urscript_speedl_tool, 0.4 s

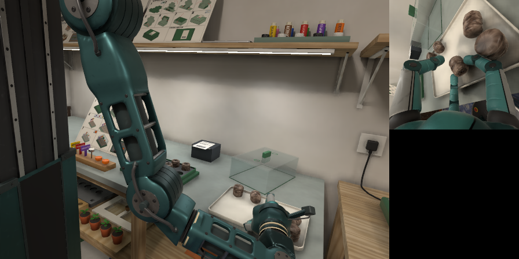R 236 383 560, 23 47 85, -13 88 -45, 45, tips 0 -31 152, 27 15 153, -26 15 152. Base. Camera 421, 2 24 97, 100 -7 0

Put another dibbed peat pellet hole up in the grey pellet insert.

speedl(in_tool([0.000, 0.000, 0.000, 0.00, 0.00, 0.00]), a=5)
rq_move(216)
set_thumb([0.000, 0.008, -0.003])
set_index([-0.010, -0.005, -0.004])
set_middle([0.013, -0.008, -0.005])
set_base([0.000, 0.000, 0.000])
